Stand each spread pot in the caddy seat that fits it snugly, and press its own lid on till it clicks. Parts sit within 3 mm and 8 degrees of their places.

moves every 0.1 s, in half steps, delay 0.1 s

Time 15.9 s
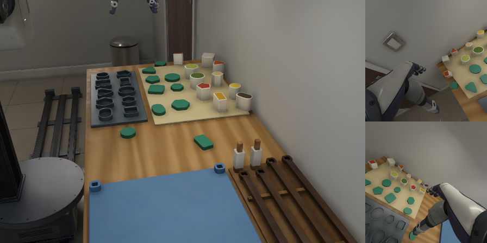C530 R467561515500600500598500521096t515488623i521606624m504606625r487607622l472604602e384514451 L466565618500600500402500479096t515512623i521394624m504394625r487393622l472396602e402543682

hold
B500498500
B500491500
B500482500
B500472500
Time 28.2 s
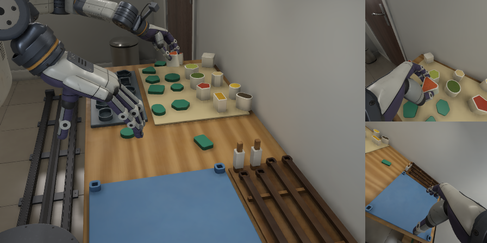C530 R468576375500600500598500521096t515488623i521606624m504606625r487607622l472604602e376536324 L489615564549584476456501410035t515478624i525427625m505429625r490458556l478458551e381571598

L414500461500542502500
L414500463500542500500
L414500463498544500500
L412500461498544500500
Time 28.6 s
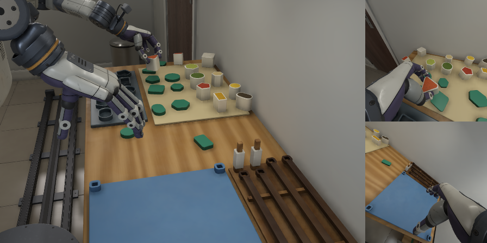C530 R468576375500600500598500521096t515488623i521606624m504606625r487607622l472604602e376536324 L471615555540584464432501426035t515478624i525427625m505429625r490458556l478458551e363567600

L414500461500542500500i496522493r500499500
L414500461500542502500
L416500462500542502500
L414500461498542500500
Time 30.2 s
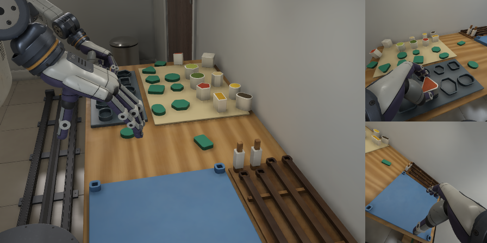C530 R468576375500600500598500521096t515488623i521606624m504606625r487607622l472604602e376536324 L434626538511584447402500479036t515478624i524427625m505429625r490457556l478458551e338556597

L500502500500502498500
L498504500
L498510500
L498514498
L500518498
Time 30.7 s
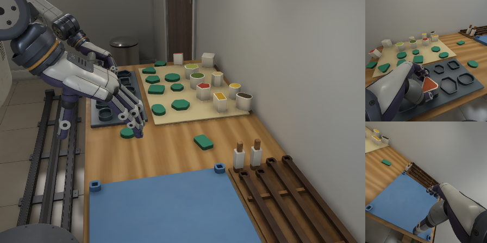C530 R468576375500600500598500521096t515488623i521606624m504606625r487607622l472604602e376536324 L434627538512584447402501480036t515478624i524427625m505429625r490457556l478458551e338557597

L500520500
L500524500500500500500
L500526500m501517494
L502524500i497519495m500517494
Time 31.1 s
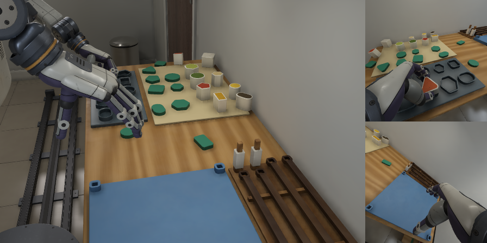C530 R468575375500600500598500521096t515488623i521606624m504606625r487607622l472604602e376536324 L434629538513584447402503480036t516480624i524429625m505430624r490457556l478458551e339557598

hold
hold
hold
L505508497
L503498497
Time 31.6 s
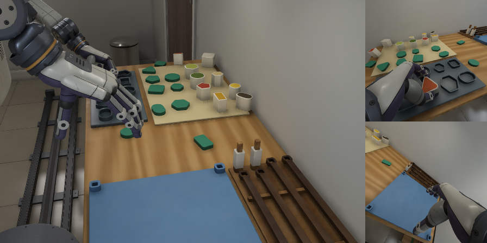C530 R468576375500600500598500521096t515488623i521606624m504606625r487607622l472604602e376536324 L434629538513584447402503480036t516480624i524429624m505430624r490457556l478458551e339557598

L505486497
L504478499
L502476498i497521494m501518492
L498482500
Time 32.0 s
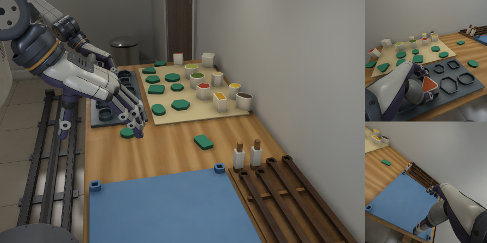C530 R468576375500600500598500521096t515488623i521606624m504606625r487607622l472604602e376536324 L434626537512584447402501480035t516478624i524427625m504429625r490457556l478458551e338556597

L498490500
hold
hold
hold
